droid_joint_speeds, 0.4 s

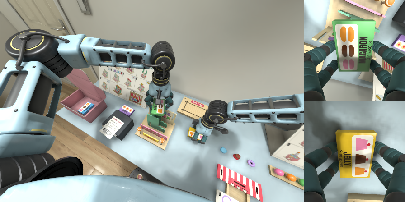R joints -62 142 37 122 -88 50 84, 378 -180 770, 0 0 -100, -98 19 0, 49, tips 19 -31 131, 19 35 131, -19 34 131, -19 -32 131. L joints 108 27 -99 107 -75 85 172, 409 43 940, 0 0 -100, -7 100 0, 49, tips 19 32 130, 19 -34 131, -19 -33 131, -19 32 131. Torso joints 614. Base. Head 12 51. Camera 128 15 1308, 61 13 -78, 21 -98 0

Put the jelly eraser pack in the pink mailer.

[0.51, -0.21, 0.17, 0.16, 0.50, 0.41, -0.26, 0.69, 0.000, 0.000, 0.000, 0.000, 0.000, 0.000, 0.000, 0.000, 0.000, 0.000, 0.000, 0.000, 0.00, 0.00, 0.00, 0.00, 0.00, 0.00, 0.00, 0.69, 0.000, 0.000, 0.000, 0.000, 0.000, 0.000, 0.000, 0.000, 0.000, 0.000, 0.000, 0.000, 0.000, 0.000, 0.000, 0.000, 0.00, 0.00]
